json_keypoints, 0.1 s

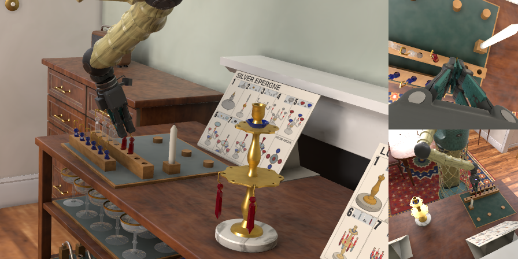R 664 3 130, 42 1 -91, 3 -100 0, 2. Base. Camera -111 -1728 657, 49 83 -26, 87 -49 7
{"arm": {"points": [614.0, 1.4, 239.1, 664.0, 13.6, 130.2, 664.6, -7.9, 130.2]}, "base": [0.0, 0.0, 0.000]}

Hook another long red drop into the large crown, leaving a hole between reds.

{"arm": {"points": [614.1, 1.1, 243.0, 664.2, 12.6, 134.1, 664.8, -7.4, 134.1]}, "base": [0.0, 0.0, -0.001]}
